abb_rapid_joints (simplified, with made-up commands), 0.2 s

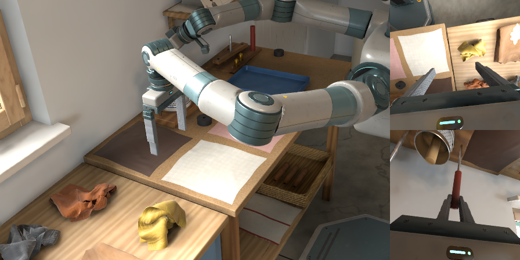R joints 101 -7 -90 62 -126 69 -113, 838 183 265, 78 13 -62, -17 99 0, 23. L joints 138 69 -126 95 106 -98 23, 529 533 227, 0 0 -100, 0 100 0, 128. Torso joints 598. Base. Camera -192 1446 990, 48 -69 -54, -85 -53 -7
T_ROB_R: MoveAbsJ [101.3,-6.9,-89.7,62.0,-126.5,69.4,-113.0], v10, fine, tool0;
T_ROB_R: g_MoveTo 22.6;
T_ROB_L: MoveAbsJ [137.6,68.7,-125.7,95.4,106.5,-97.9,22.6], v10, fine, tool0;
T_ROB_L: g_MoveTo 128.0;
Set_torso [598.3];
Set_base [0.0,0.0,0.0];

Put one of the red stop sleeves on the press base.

T_ROB_R: MoveAbsJ [100.8,-6.8,-90.1,62.5,-127.1,69.2,-112.3], v30, fine, tool0;
T_ROB_R: g_MoveTo 14.2;
Set_base [0.0,0.1,0.0];
